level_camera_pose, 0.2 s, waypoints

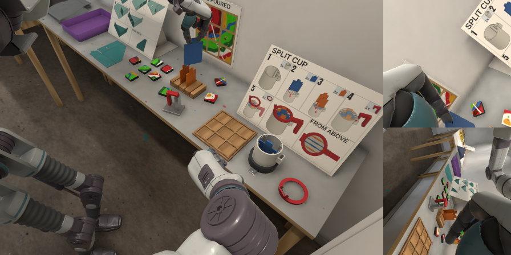R 80 511 303, 47 70 53, -69 -8 72, 25, tips 21 26 153, 22 90 155, 9 54 93. L 13 462 832, -10 98 18, -89 -1 -45, 10, tips 21 -35 153, 24 -74 155, 9 -56 79. Base. Camera 746, 0 76 65, 100 0 0
R520628326547570553431492572025t500500500i500500500m500500500 L503616458490598518411499455010t500500500i500500500m500500500 B500500500

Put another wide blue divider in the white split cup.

Rt501501500 L513617445494598518404499473000t501490498i502510497
